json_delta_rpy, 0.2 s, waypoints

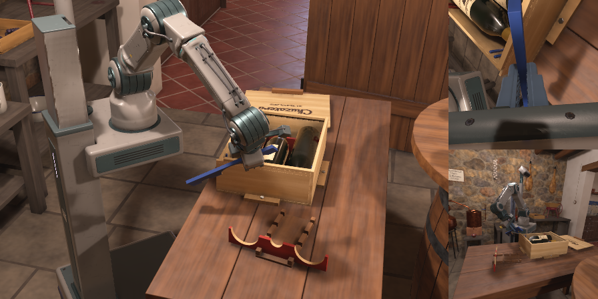R 190 -474 179, 33 57 -75, -9 -77 -63, 8. Base. Camera -449 -1513 913, 42 76 -50, 88 -48 0

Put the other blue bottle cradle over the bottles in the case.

{"arm": {"position": {"x": 24.9, "y": 7.4, "z": -1.6}, "rotation": {"roll": 0.0, "pitch": 9.5, "yaw": -1.5}, "grip": 0.00}}
